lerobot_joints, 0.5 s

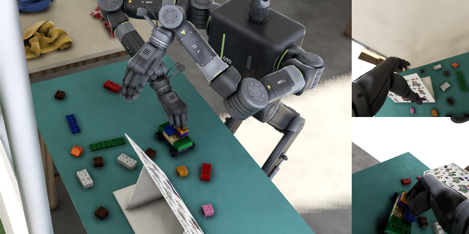R joints 90 56 -115 134 67 -18 6, 288 -48 95, -2 30 -95, 21 93 29, 0, tips 22 45 81, 17 49 125, 6 43 74, -10 40 66, -22 38 60. L joints 103 1 -60 82 56 -112 67, 500 -59 397, 0 0 -100, -100 0 0, 96, tips 15 12 123, 21 -106 124, 4 -106 125, -13 -107 122, -28 -104 102. Torso joints 258. Base. Camera 1291 726 1341, -56 -45 -69, -68 73 8
{"right_j1.pos": 90.1, "right_j2.pos": 56.2, "right_j3.pos": -115.5, "right_j4.pos": 134.3, "right_j5.pos": 66.6, "right_j6.pos": -17.6, "right_j7.pos": 6.4, "right_grip.pos": 0, "right_thumb_x.pos": 22.2, "right_thumb_y.pos": 44.6, "right_thumb_z.pos": 81.1, "right_index_x.pos": 17.0, "right_index_y.pos": 48.7, "right_index_z.pos": 124.8, "right_middle_x.pos": 6.1, "right_middle_y.pos": 43.4, "right_middle_z.pos": 74.2, "right_ring_x.pos": -10.2, "right_ring_y.pos": 40.2, "right_ring_z.pos": 66.3, "right_little_x.pos": -21.9, "right_little_y.pos": 38.3, "right_little_z.pos": 59.9, "left_j1.pos": 103.1, "left_j2.pos": 1.2, "left_j3.pos": -60.0, "left_j4.pos": 82.1, "left_j5.pos": 55.8, "left_j6.pos": -111.6, "left_j7.pos": 66.7, "left_grip.pos": 100, "left_thumb_x.pos": 15.1, "left_thumb_y.pos": 12.0, "left_thumb_z.pos": 123.1, "left_index_x.pos": 21.1, "left_index_y.pos": -105.7, "left_index_z.pos": 124.2, "left_middle_x.pos": 4.0, "left_middle_y.pos": -106.2, "left_middle_z.pos": 125.3, "left_ring_x.pos": -12.5, "left_ring_y.pos": -106.9, "left_ring_z.pos": 121.6, "left_little_x.pos": -28.1, "left_little_y.pos": -104.4, "left_little_z.pos": 102.2, "t1.pos": 257.7, "forward.pos": 0.0, "left.pos": 0.0, "turn_left.pos": 0.0}

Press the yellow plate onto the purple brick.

{"right_j1.pos": 87.3, "right_j2.pos": 55.7, "right_j3.pos": -115.9, "right_j4.pos": 132.5, "right_j5.pos": 64.4, "right_j6.pos": -16.3, "right_j7.pos": 5.9, "right_grip.pos": 0, "right_thumb_x.pos": 22.0, "right_thumb_y.pos": 44.3, "right_thumb_z.pos": 80.9, "right_index_x.pos": 16.9, "right_index_y.pos": 48.2, "right_index_z.pos": 124.9, "right_middle_x.pos": 5.9, "right_middle_y.pos": 43.3, "right_middle_z.pos": 74.1, "right_ring_x.pos": -10.2, "right_ring_y.pos": 40.2, "right_ring_z.pos": 66.1, "right_little_x.pos": -21.8, "right_little_y.pos": 38.3, "right_little_z.pos": 59.8, "left_j1.pos": 103.1, "left_j2.pos": 1.1, "left_j3.pos": -60.0, "left_j4.pos": 81.8, "left_j5.pos": 55.8, "left_j6.pos": -111.5, "left_j7.pos": 66.6, "left_grip.pos": 100, "left_thumb_x.pos": 15.1, "left_thumb_y.pos": 12.0, "left_thumb_z.pos": 123.1, "left_index_x.pos": 21.1, "left_index_y.pos": -105.7, "left_index_z.pos": 124.2, "left_middle_x.pos": 4.0, "left_middle_y.pos": -106.2, "left_middle_z.pos": 125.3, "left_ring_x.pos": -12.5, "left_ring_y.pos": -106.9, "left_ring_z.pos": 121.6, "left_little_x.pos": -28.1, "left_little_y.pos": -104.4, "left_little_z.pos": 102.2, "t1.pos": 257.3, "forward.pos": 0.1, "left.pos": 0.2, "turn_left.pos": 0.0}
